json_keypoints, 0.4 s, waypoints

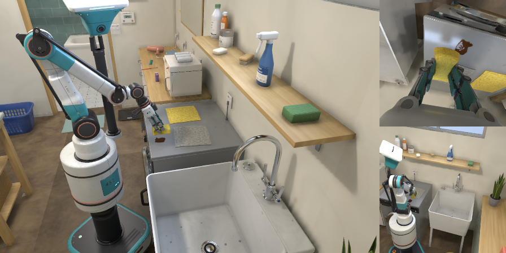R 257 302 994, 30 29 -91, -71 71 -1, 40. Camera 1068 -672 1786, -45 72 -53, 85 53 0
{"arm": {"points": [220.1, 266.9, 1102.7, 277.6, 281.0, 994.2, 235.6, 323.2, 993.8]}}

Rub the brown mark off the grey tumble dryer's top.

{"arm": {"points": [219.7, 267.0, 1065.1, 276.4, 281.8, 956.5, 236.0, 322.5, 956.1]}}
